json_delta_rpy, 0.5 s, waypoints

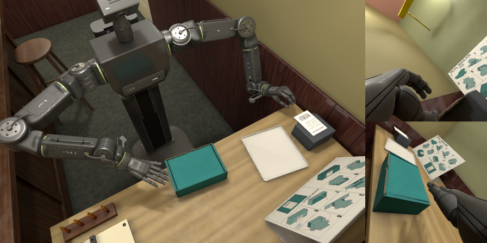R 457 -152 967, 10 10 -99, 71 69 14, 25, tips 47 87 62, 22 120 82, 3 129 86, -14 122 82, -34 103 71. L 467 541 946, 92 22 -33, -32 -8 -94, 30, tips 13 -18 104, 20 -61 105, 5 -60 105, -8 -34 55, -18 -33 50. Base. Camera 887 -135 1818, -55 20 -81, 47 88 -10

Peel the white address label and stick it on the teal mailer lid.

{"right": {"position": {"x": 0.2, "y": 0.1, "z": -0.8}, "thumb": {"thumb_x": 0.2, "thumb_y": -0.1, "thumb_z": 0.7}, "index": {"index_x": 0.0, "index_y": 0.1, "index_z": -0.1}, "middle": {"middle_x": -0.1, "middle_y": 0.0, "middle_z": 0.1}, "ring": {"ring_x": -0.5, "ring_y": -0.7, "ring_z": -0.5}, "little": {"little_x": -0.1, "little_y": 0.1, "little_z": -0.1}}, "left": {"position": {"x": -0.1, "y": 0.8, "z": -13.9}, "thumb": {"thumb_x": 0.0, "thumb_y": 0.4, "thumb_z": -0.4}, "index": {"index_x": 0.0, "index_y": -0.1, "index_z": 0.0}, "middle": {"middle_x": 0.0, "middle_y": 0.3, "middle_z": 0.2}, "ring": {"ring_x": 0.7, "ring_y": 0.0, "ring_z": 0.0}, "little": {"little_x": 0.7, "little_y": 0.5, "little_z": 0.1}}}
